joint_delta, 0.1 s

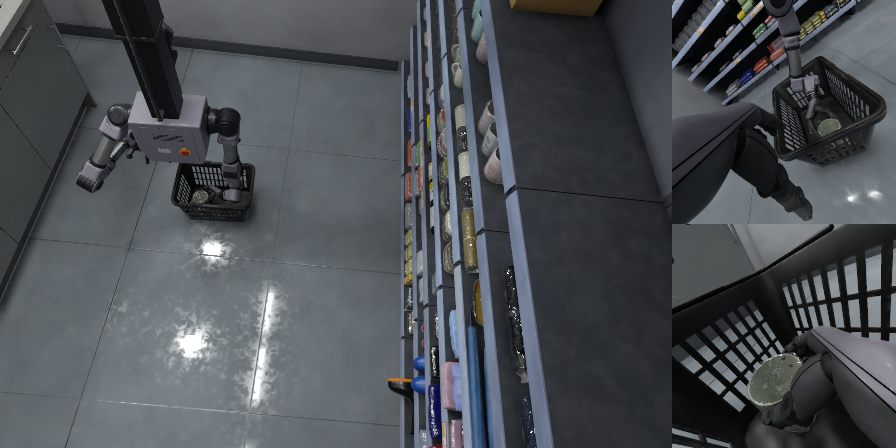R joints -6 -4 30 96 -57 -83, 115 25 94, -32 80 -51, 93 36 -1, 72, tips 15 4 124, 25 92 125, 5 90 126, -14 85 121, -36 86 109. L joints -44 30 136 58 -68 -67, 171 219 347, 2 -8 -100, -17 98 -8, 96, tips 15 12 123, 26 -105 124, 5 -106 125, -16 -106 122, -40 -102 103. Torso joints 23. Base. Camera -1319 -597 2431, 49 -6 -87, 2 -100 8

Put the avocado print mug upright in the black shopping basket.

R498500504496501504485t502534496i499480500m500489500r499498500l500499500 L501499500500498501500 B500500500
